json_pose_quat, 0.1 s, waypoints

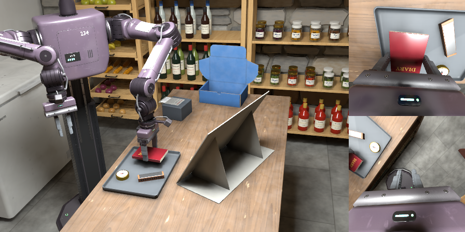R 459 -179 1053, 17 0 -99, -2 -100 0, 25. L 521 123 890, 0 0 -100, 65 -76 1, 84. Base. Camera 1725 -379 1694, -80 41 -45, 48 87 -6
{"right": {"position": [0.459, -0.179, 1.053], "rotation": [0.001, 0.996, -0.012, 0.086], "gripper": 0.025}, "left": {"position": [0.521, 0.123, 0.890], "rotation": [0.002, 0.939, 0.345, 0.002], "gripper": 0.084}, "base": [0.000, 0.000, 0.000]}

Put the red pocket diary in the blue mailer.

{"right": {"rotation": [-0.001, 0.997, -0.012, 0.082]}, "left": {"position": [0.503, 0.151, 0.960], "rotation": [-0.001, 0.939, 0.343, 0.001], "gripper": 0.077}, "base": [0.000, 0.000, -0.001]}
